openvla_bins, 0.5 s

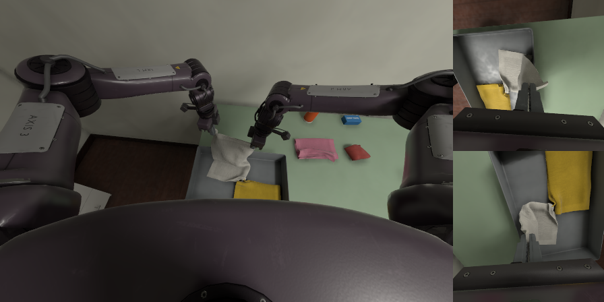R 121 -25 683, -11 43 90, -28 85 -44, 3. L -63 -87 692, 11 49 87, 28 -85 44, 2. Base. Head 0 62. Camera 842, 0 -47 -89

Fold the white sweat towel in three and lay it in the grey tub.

133 95 107 128 128 128 0 134 96 107 128 128 128 0 128 128 128 128 128
